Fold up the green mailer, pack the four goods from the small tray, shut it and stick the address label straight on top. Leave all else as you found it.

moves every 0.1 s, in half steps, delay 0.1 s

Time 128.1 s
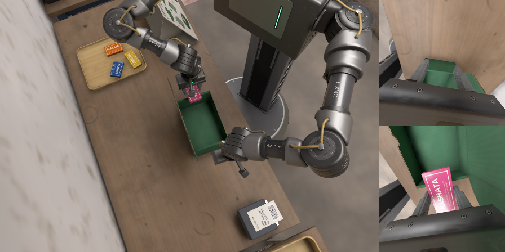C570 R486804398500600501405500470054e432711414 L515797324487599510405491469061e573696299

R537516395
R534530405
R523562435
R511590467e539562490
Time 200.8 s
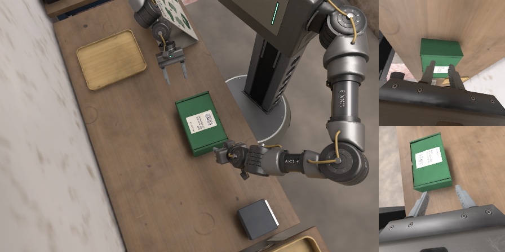C570 R470795407520577439405500469065e419715495 L511799334465584541408477468033e585703294

L455524591527504484500
L457530590522502487500
L461538586515502489500
L468542573508502494500
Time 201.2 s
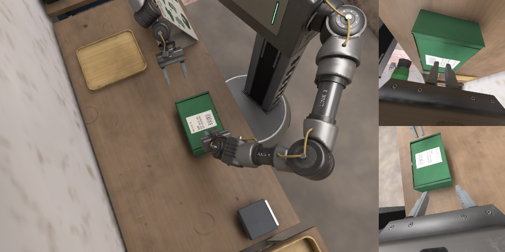C570 R470795407520577439405500469065e418715494 L500805355476578558406495468016e568711299

L477542557
L489534533
L497524513
L501514499
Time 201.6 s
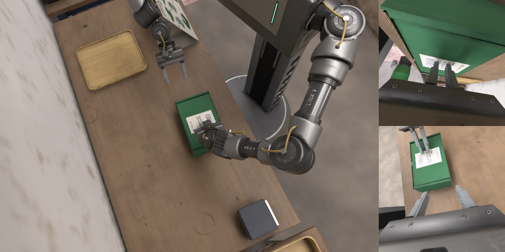C570 R470795407520576439405500469065e418715494 L496812365478577560405498469016e559720305

hold
hold
hold
hold
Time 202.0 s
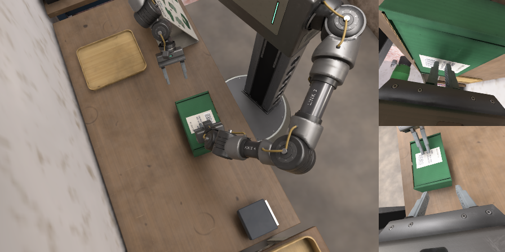C570 R470795407520576439405500469065e418715494 L496813365477576561405497468016e559721305

L501510499
hold
L502492494499500499540
L508460485497500497540e512462484
L515438465494498498540e520440475
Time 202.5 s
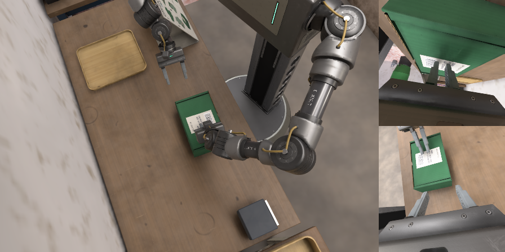C570 R470795407520576439405500469065e418715494 L497812364478577560405497468022e560721305

L530446439488500495537
L540466421485500492500
L541476411485500492500
L540476410484500491500
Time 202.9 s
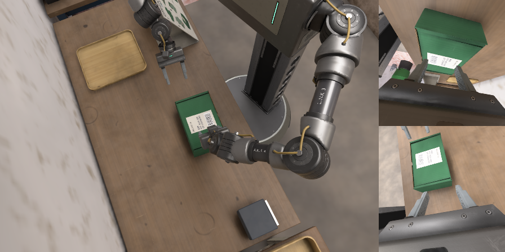C570 R470795407520576439405500469065e418715494 L503802352480582554405498468066e565709300

L540476410484500491500
L540476413484500491500e525452487
L541476411484500491500e526450491
L533480430487500494500e518462492
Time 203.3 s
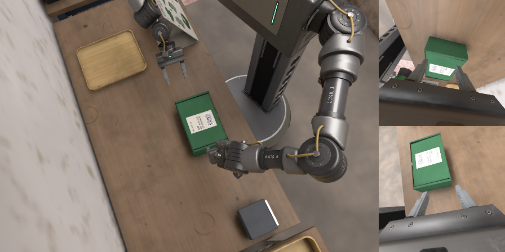C570 R470795407520576439405500469065e418715494 L511797333485588544405500468066e572700297

L516490466
hold
L499500499
hold
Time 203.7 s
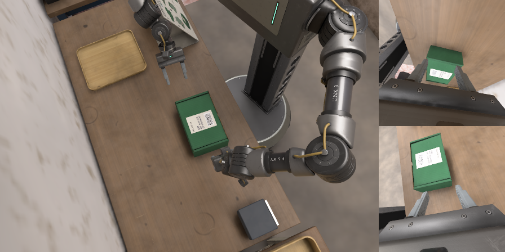C570 R470795407520577439405500469065e418715494 L514795326487590540405501468066e575695296

hold
hold
hold
hold
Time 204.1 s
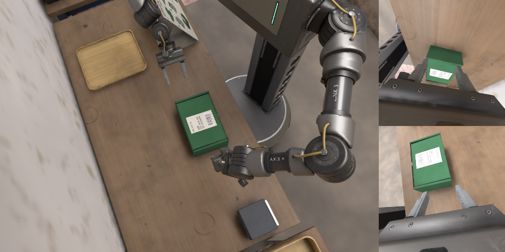C570 R470795407520576439405500469065e418715494 L514795326487591540405501468066e574695296

hold
hold
hold
hold
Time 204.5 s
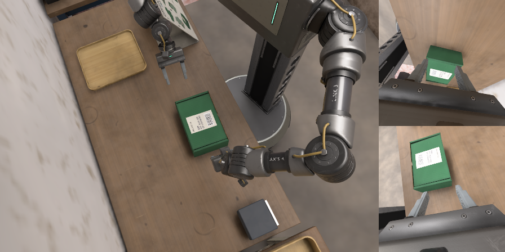C570 R470795407520576439405500469065e418715494 L514795326487591540405501468066e574695296

done
